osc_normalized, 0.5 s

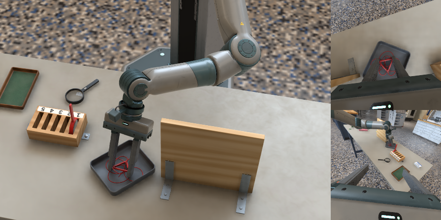R 595 -73 243, 6 86 -51, 100 -6 3, 128. L 702 576 24, 41 22 -88, 47 -88 0, 48. Camera 1168 1336 1322, -41 -50 -76, -77 64 0

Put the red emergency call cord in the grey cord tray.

[0.000, 0.000, 0.000, 0.000, 0.000, 0.000, -1.00, 0.000, 0.000, 0.000, 0.000, 0.000, 0.000, 0.33]
